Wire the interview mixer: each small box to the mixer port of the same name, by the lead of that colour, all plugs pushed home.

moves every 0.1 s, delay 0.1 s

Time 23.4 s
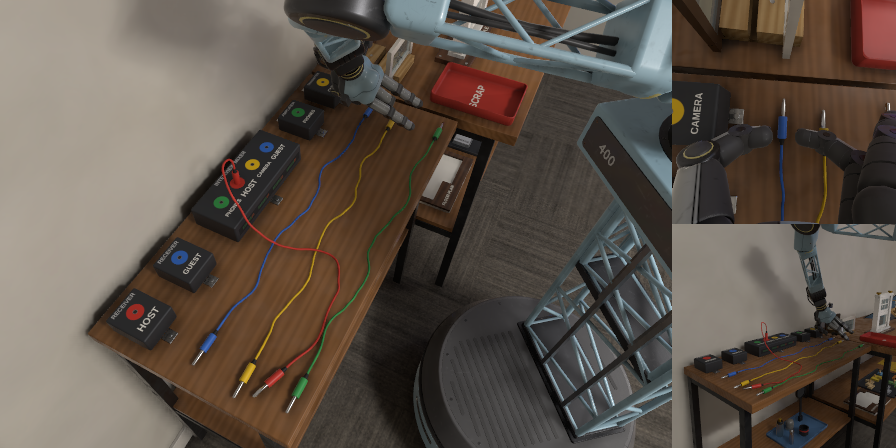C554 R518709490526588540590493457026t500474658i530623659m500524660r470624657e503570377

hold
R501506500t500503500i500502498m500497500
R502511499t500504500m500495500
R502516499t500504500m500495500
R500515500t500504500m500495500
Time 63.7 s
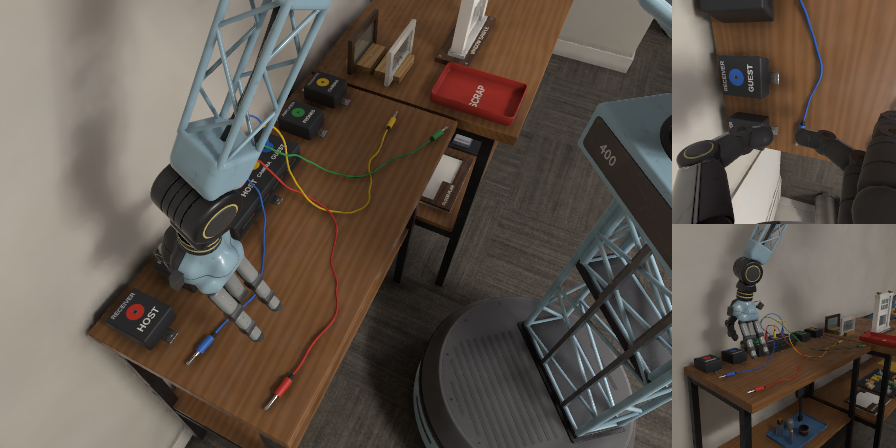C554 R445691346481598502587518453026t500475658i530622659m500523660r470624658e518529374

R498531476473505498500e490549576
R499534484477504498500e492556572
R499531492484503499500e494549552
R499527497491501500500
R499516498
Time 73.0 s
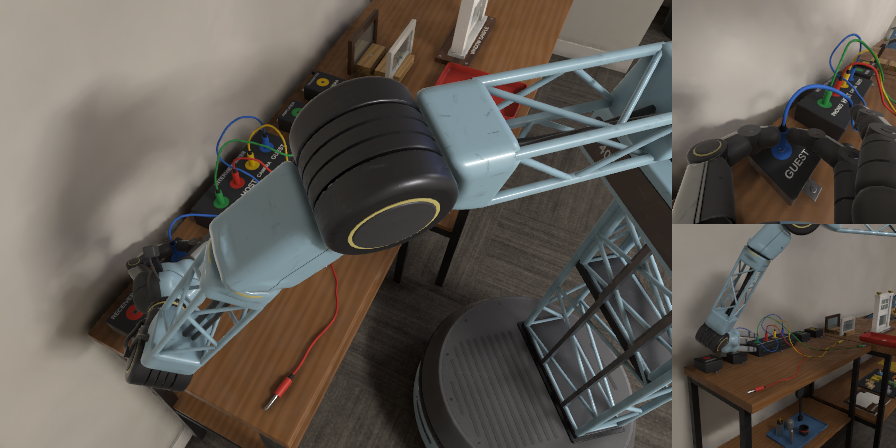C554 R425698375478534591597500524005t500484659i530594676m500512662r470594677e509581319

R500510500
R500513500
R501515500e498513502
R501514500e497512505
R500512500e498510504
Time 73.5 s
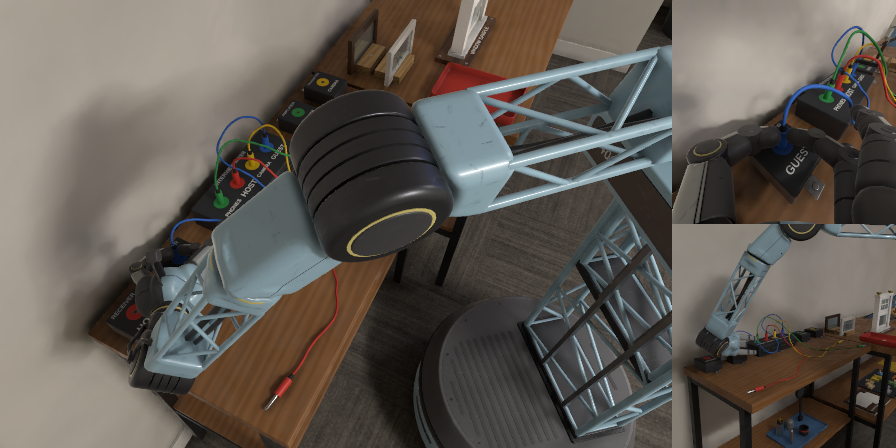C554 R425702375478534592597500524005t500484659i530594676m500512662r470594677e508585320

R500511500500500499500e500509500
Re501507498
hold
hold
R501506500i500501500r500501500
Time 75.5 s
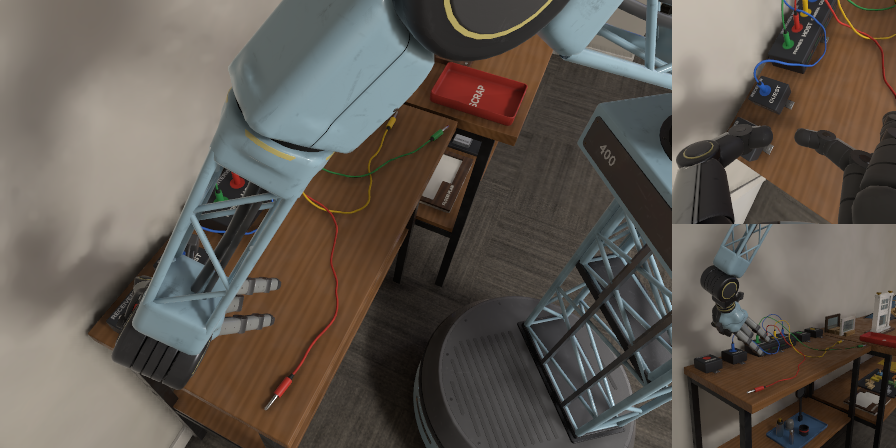C554 R447683341482580557596528492026t500474658i530624657m500523660r470625657e521532327

R531506479474509507500
R531506479474509507500
R531507481473509506500
R532508480473508505500
R532510479473508501500
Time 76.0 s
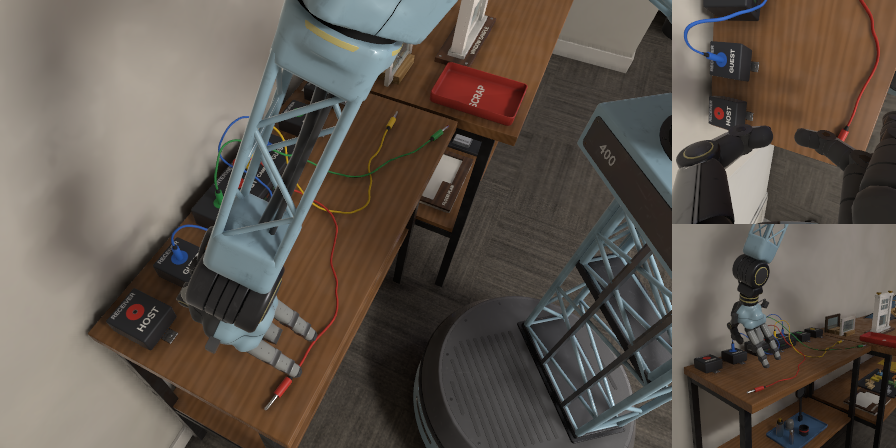C554 R463686330477595520589529464026t500474658i530624657m500523660r470625657e528517336

R533513479473508498500
R531519479472507497500
R531526480472507497500
R525533484475506497500
R517537490478505497500
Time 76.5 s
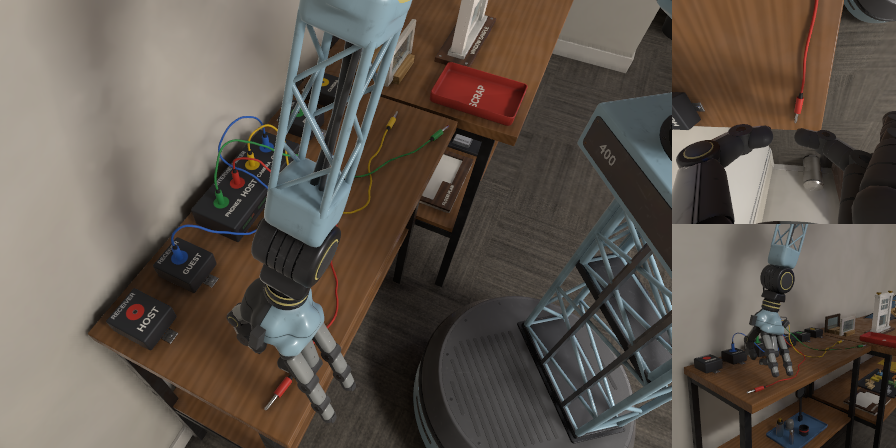C554 R479697319481596479583505445026t500474658i530624657m500523660r470625657e522521355

R509535495485503498500
R503528499492502499500
R501516499
hold
hold
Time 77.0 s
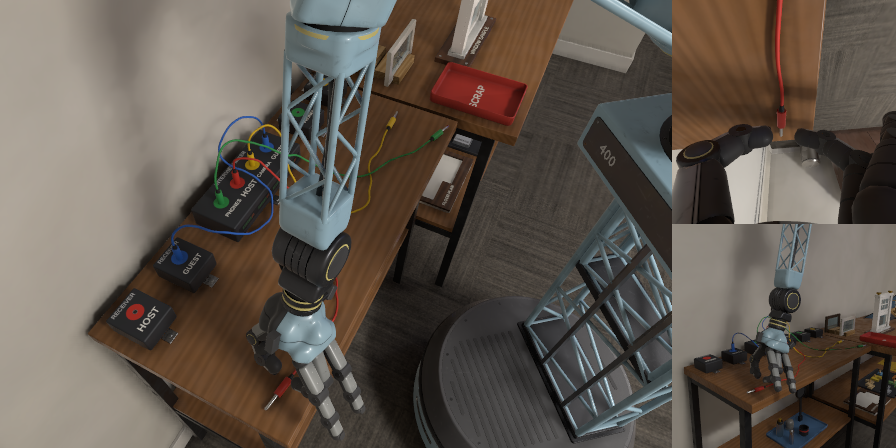C554 R481708317482593467582495442026t500474658i530624657m500523660r470625657e515533364

hold
hold
R500506501500499500500t500502500m500498500
R500512502t500505500m500495500
R500516502
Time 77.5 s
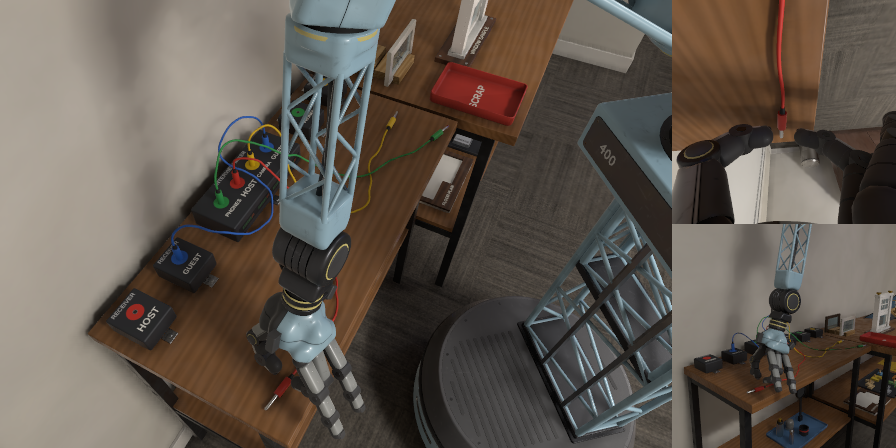C554 R481711318482593467582495443022t500476658i530624657m500521660r470625657e514535364

R500516500t500504500m500495500
R500515500t500503500m500495500
R500513500t500503500m500495500
R500508501t500504500m500495500
R500503500m500495500
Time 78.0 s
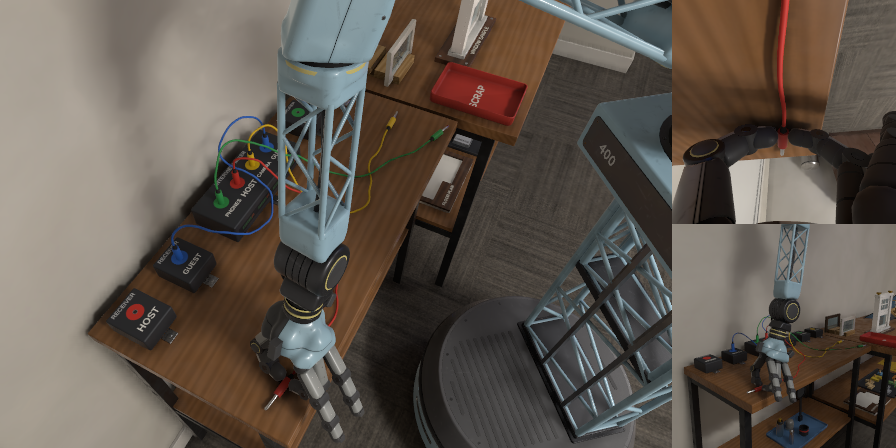C554 R481717318482593467582495443010t500481657i530624657m500514660r470625657e511540360

Rt500498501m500499500
Rt500501499i500498502m500495497r500498502
Rt500504498i500493506m500491495r500494505
Rt500506497m500489493r500493506
Ri500492506m500490494r500492506
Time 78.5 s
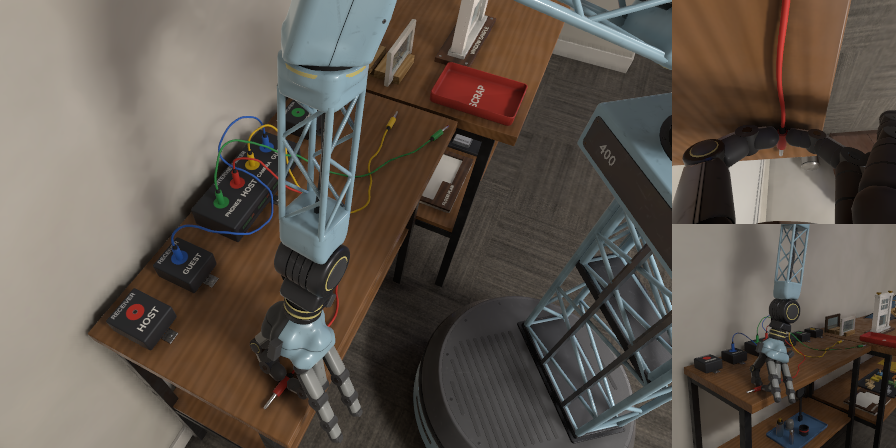C554 R481717318482593467582496443007t500482656i530619662m500512659r470620661e511540360

Rt500507498i500492506m500489495r500492506
Ri500492506r500492506
Ri500492505r500492505
R501500500t500509496i500492505m500485491r500492505
R500491500t500516491m500475482
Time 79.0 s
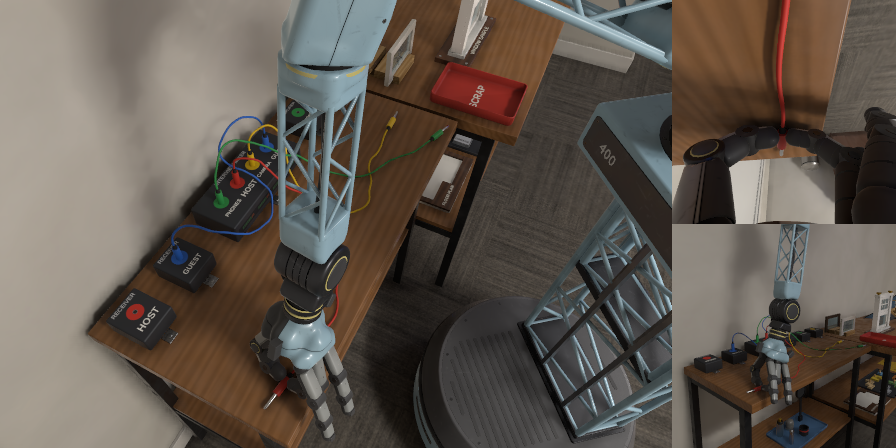C554 R481717318482593467582496443007t500482657i530607670m500512660r470607670e511540360

R497479501501499500500t500522486i500494503m500467473r500493504
R493462501508496500500t500520487i500494503m500469476r500494503e517465503
R492450502516493500500t500518489i500492504m500471479r500492504e527453483
R487447500522492501500t500515492i500491504m500475484r500491504e530451465
R483451502524491501500t500515491m500474483e529461458
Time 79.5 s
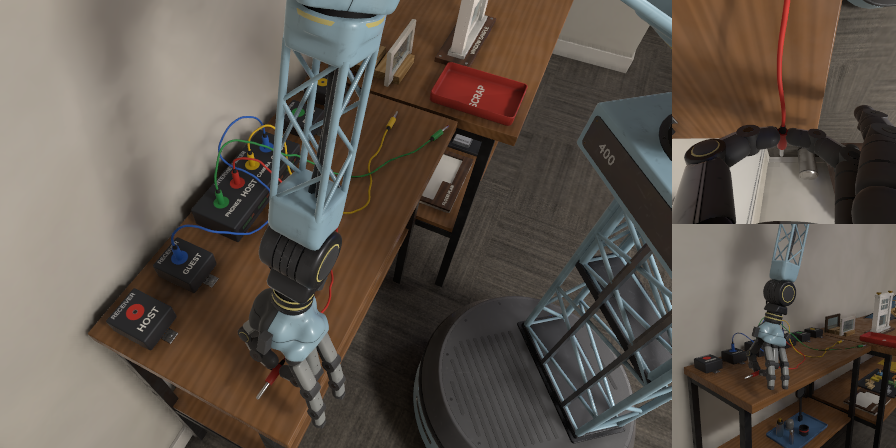C554 R477698319483597483586507450006t500483657i530596676m500512660r470597675e521523355

R476459505526490501500t500518489m500471479e523474458
R473466506526490501500t500520487i500499500m500468476r500499500e517486460
R469473507526489500500t500522485i500501500m500466472e508498463
R466478508526489498500t500523484m500464470r500501500e500509469
R464484509526489497500
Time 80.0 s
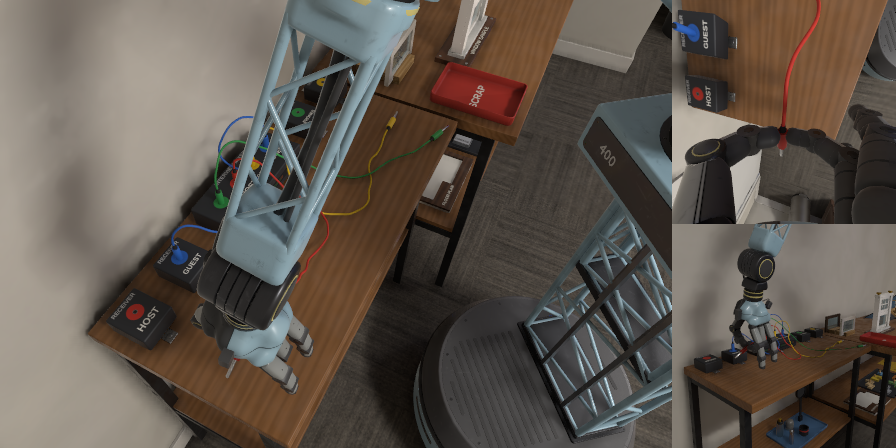C554 R463682323482596522594524475006t500483658i530594677m500512661r470593677e528517339

R463489509526490496500r500501500
R464492509526489496500
R463493510526489497500
R462494510526489497500
R462494511526489497500
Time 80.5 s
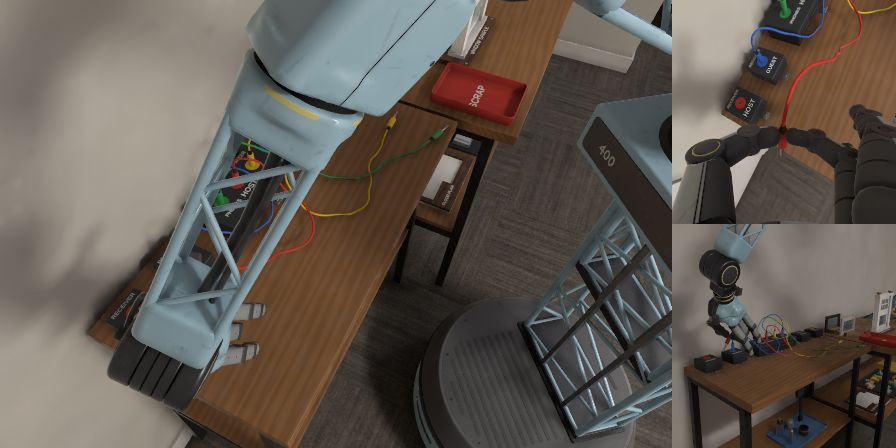C554 R444677329480579557597522504006t500483658i530594677m500512661r470594677e522532324

R461497512526489497500
R460499515525488497500
R458503518525488497500
R457508521526488497500
R460515524523490497500
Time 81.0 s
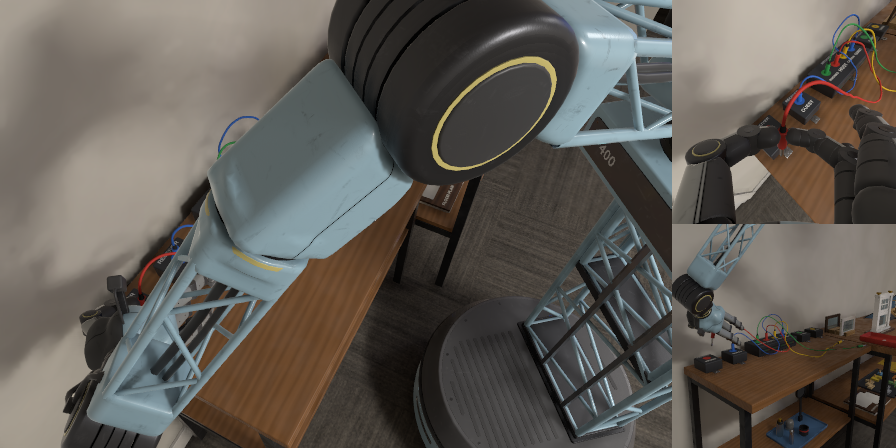C554 R423677337470551581595508530006t500483658i530594677m500512661r470594677e517557311

R465521525518491498500
R474520523511494499500
R483518518506497500500
R491510510502499501500t500524483m500463469
R497505504t500523484m500463470
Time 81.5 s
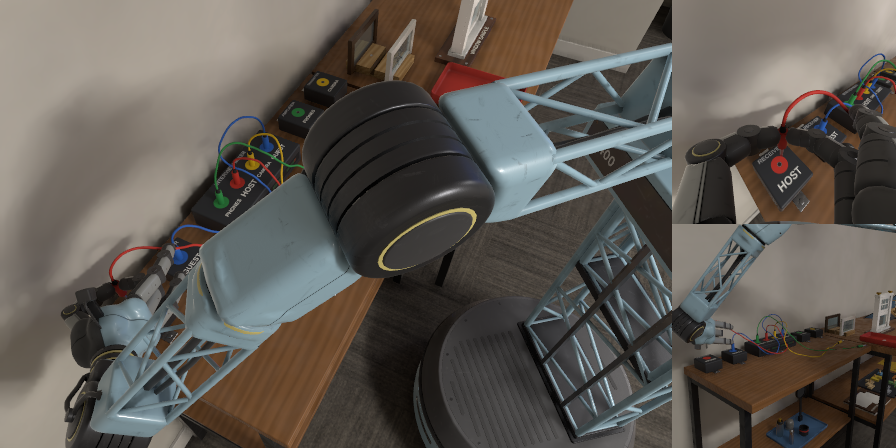C554 R411685347465536586592499538006t500483658i530594677m500512661r470594677e512577311

Rt500521486i500499500m500466474r500499500
Rt500519488i500497501m500470478r500496501
Rt500516491i500495502m500474483r500494502
Rt500513493m500479487
Ri500499500r500501500
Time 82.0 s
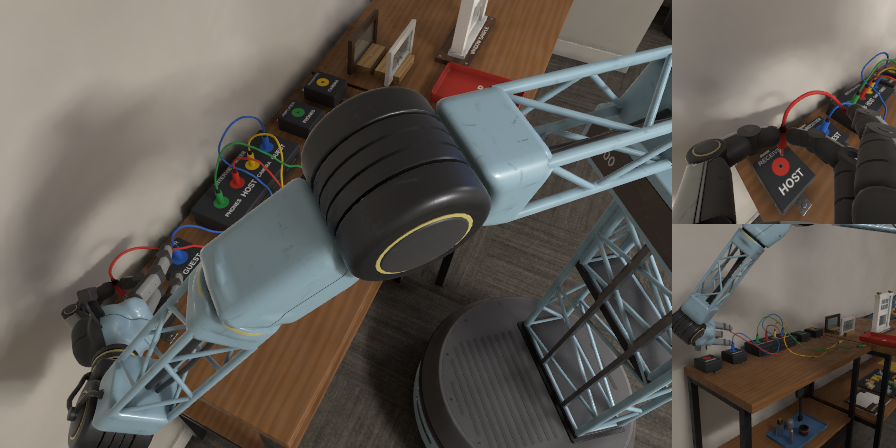C554 R411685347464536586592500539006t500483658i530590678m500512661r470589678e513577311

Ri500502499r500503499
hold
R501504499i500503499r500503499
R501512497502500501500
R501517495
